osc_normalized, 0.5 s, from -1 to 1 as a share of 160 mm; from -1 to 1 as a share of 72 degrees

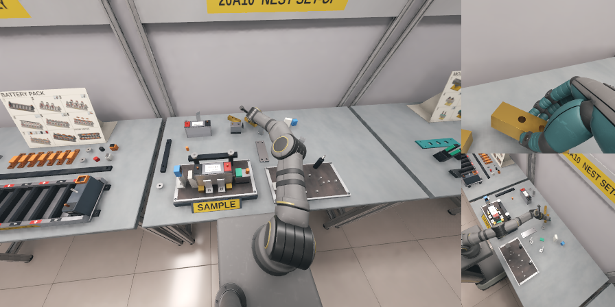R 751 -52 48, 41 28 -87, 56 -83 0, 19, tips 12 23 104, 17 54 105, 3 55 105. Base. Head -6 53. Camera 15 151 690, 60 -6 -80, -10 -100 0

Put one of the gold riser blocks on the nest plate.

[-0.003, -0.003, 0.280, 0.006, -0.007, -0.001, 0.91, 0.000, 0.000, 0.000, 0.000, 0.000, 0.000, 0.000, 0.000, 0.000, 0.000, 0.000, 0.000, 0.000, 0.000]
